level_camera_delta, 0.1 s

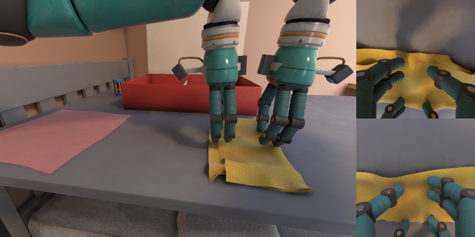R 169 135 269, -10 99 2, -16 0 -99, 33, tips 0 -26 146, 12 25 147, -12 25 147. L 84 135 282, 10 99 -2, 15 0 99, 33, tips 0 26 146, 12 -25 147, -12 -25 147. Base. Head 8 22. Camera 964, 0 37 93, 100 0 0

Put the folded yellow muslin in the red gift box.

R501503500t500500500i500500500m500500500 L502503500500500500501t500500500i500500500m500500500 B500500500
